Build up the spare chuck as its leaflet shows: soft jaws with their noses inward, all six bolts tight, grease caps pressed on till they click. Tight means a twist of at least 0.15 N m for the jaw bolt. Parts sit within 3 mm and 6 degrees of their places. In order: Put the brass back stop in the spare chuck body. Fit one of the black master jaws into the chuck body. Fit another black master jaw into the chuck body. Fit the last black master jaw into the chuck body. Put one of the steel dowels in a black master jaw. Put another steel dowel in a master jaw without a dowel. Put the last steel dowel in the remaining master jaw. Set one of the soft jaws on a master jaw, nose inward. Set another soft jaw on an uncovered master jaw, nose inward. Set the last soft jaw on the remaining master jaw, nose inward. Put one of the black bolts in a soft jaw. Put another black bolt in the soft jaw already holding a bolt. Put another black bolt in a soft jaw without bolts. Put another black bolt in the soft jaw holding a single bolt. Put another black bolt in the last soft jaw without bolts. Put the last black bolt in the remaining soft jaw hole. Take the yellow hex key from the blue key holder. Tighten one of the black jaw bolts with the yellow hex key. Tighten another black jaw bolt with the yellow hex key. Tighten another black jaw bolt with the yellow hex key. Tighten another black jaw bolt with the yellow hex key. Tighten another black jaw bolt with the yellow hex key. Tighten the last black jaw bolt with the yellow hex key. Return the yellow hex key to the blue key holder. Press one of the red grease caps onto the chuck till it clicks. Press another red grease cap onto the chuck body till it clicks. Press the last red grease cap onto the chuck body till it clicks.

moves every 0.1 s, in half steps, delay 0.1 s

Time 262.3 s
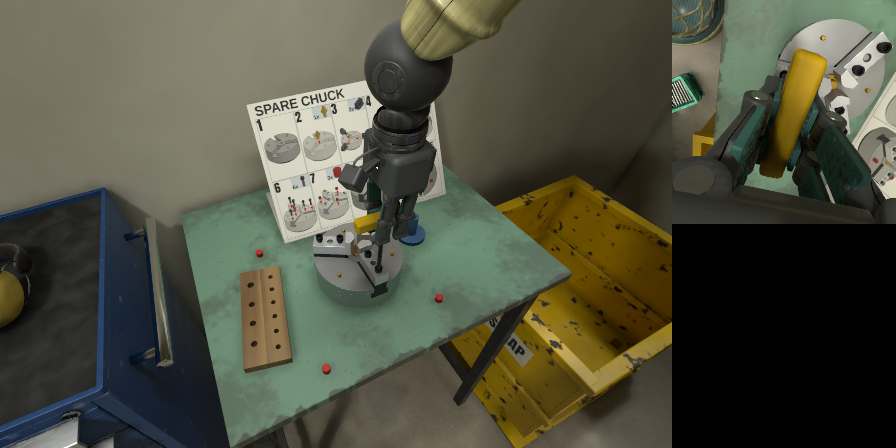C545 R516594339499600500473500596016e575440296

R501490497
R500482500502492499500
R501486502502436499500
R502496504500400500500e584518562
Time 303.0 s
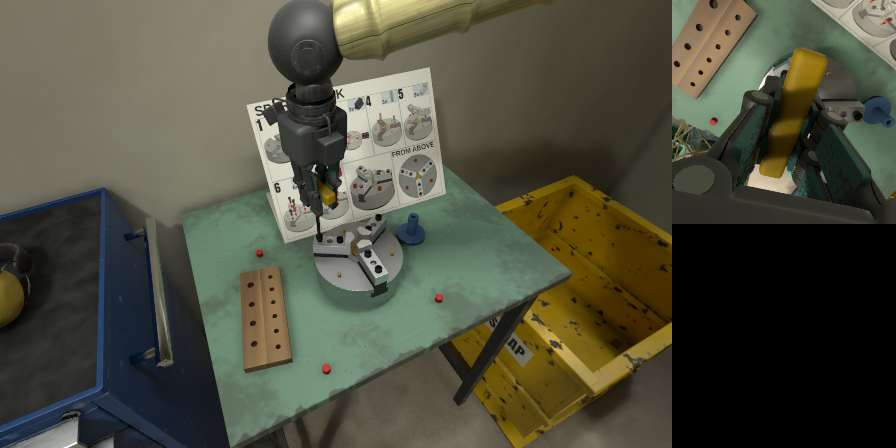C545 R489593355500600501582500557016e607506356

R492500497498602501500e482472491
R492500497498606501500e482474491
R491500500498606501500
R491500500498606501500e479470488
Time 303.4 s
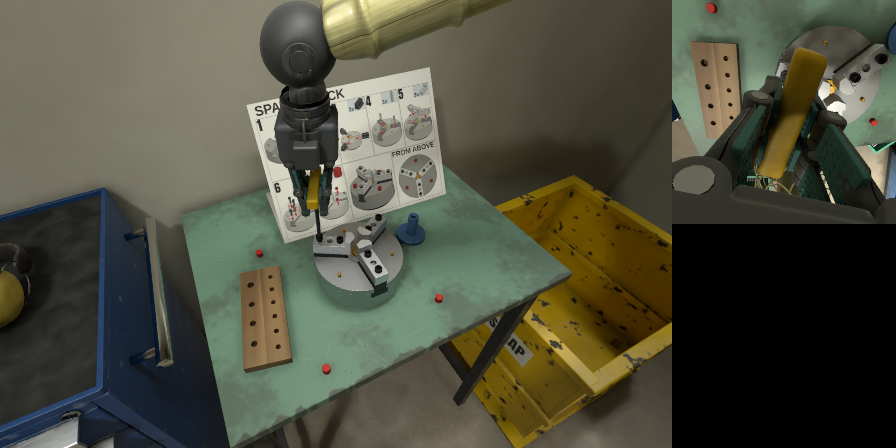C545 R488593354501600502599499488016e603500354

R492500502498606501500e481472487
R493500503498606501500e482470486
R494500505498608501500e482468484
R494500507501610502500e482468484
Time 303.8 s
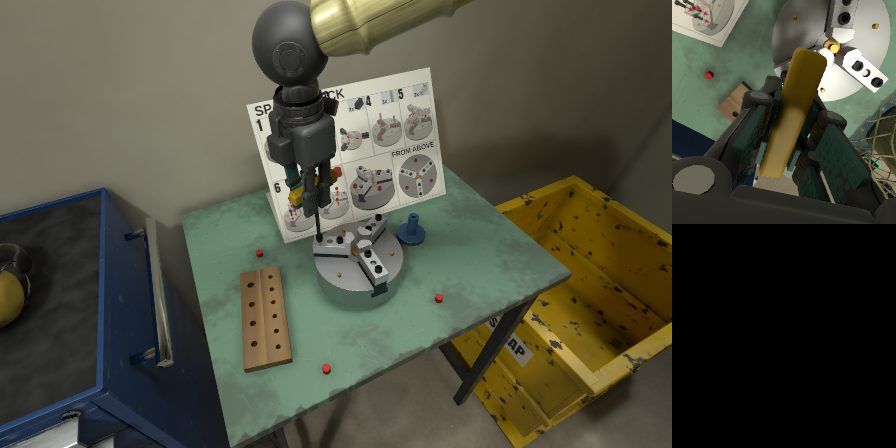C545 R486593355502600500560499420016e598493351

R496500506501612502500e483466482
R499500507499612503500
R500500509499610503500e485462476
R502500508498610501500e482462475
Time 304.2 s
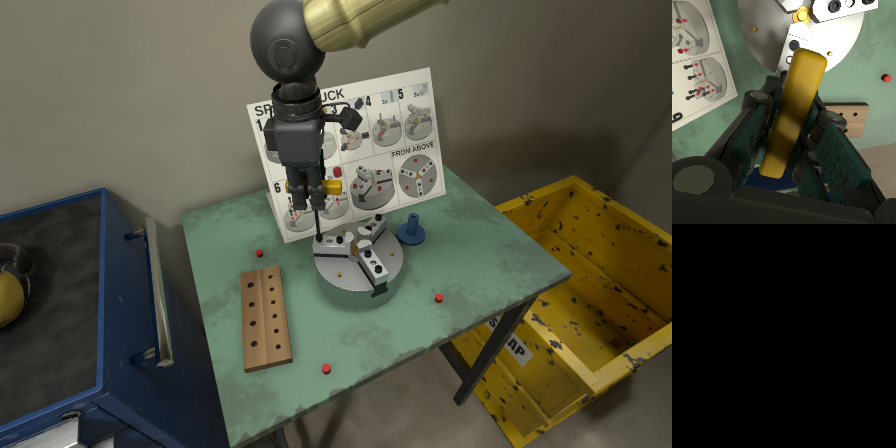C545 R486593357502600499481500402016e594486347

R503500507500610500500e483460473
R504500505500610500500e481456469
R506500504501612502500
R507500501501612502500e474448459
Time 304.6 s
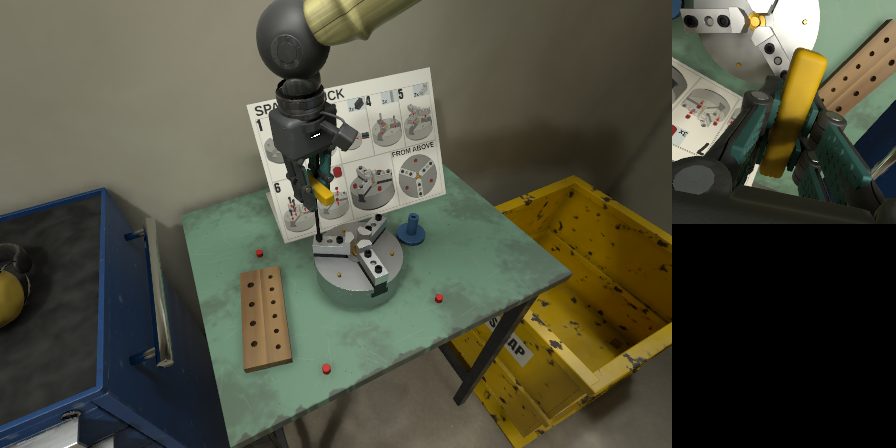C545 R487593358501600497415500448016e590477341

R509500500500610500500
R508500498499610498500e463448453
R507500497499610498500e457448450
R508500494501610497500e449446442
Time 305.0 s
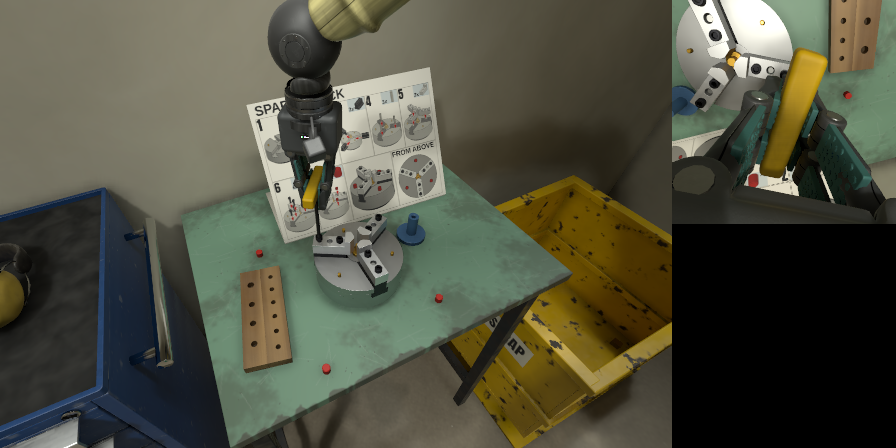C545 R489593359499600498404500529016e584466332

R507500492501610497500e442448437
R507500490499612498500e436450433
R504500489500612500500e429454429
R502500490499600498500
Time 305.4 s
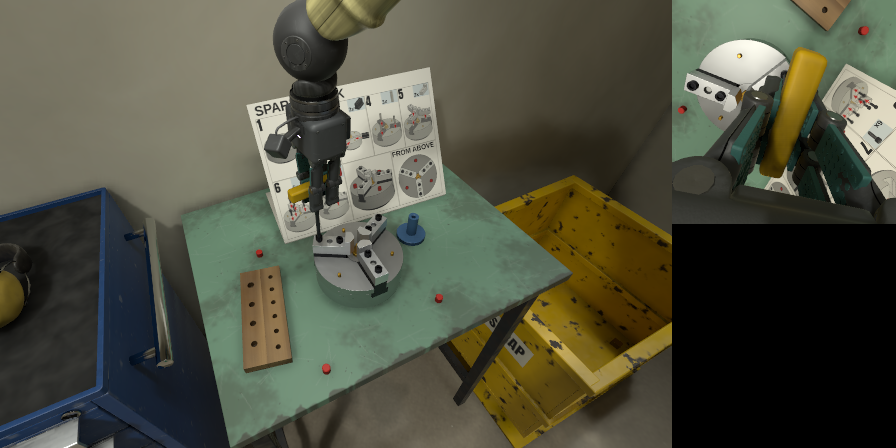C545 R490593357498600499457500590016e573455319

R500492496501554497500
R500484500501498497500
R500484504499442498500e547516535
R499492507499402498500e571536566
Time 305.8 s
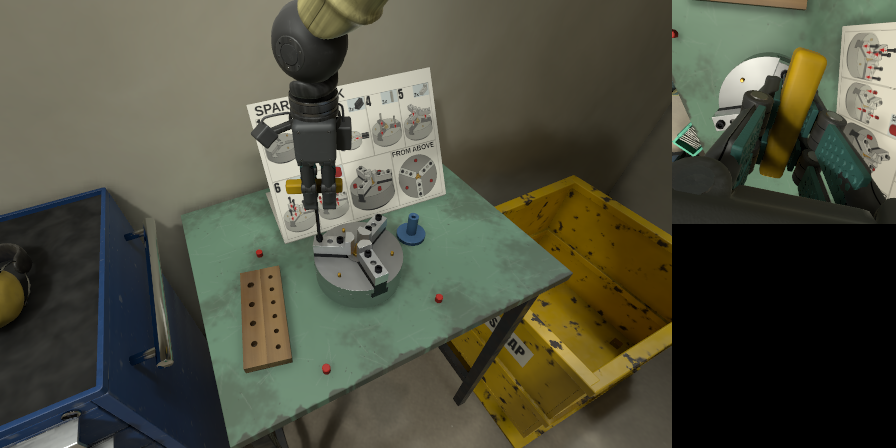C545 R490592356499600501497499600016e565450310

R495500509500386500500e571548575
R492500506500384500500e564554571
R491498504499384498500e557556566
R493498503499384498500e550558560
